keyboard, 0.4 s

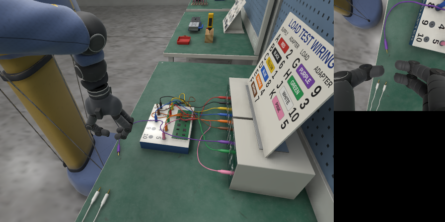R -215 479 443, -2 100 0, 100 2 -3, 20, tips 0 -22 158, 15 20 160, -15 21 160. Base. Camera 1416, -3 65 76, 100 5 0

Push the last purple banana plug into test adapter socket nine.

> a19 f36 s1 e8 l1 x1
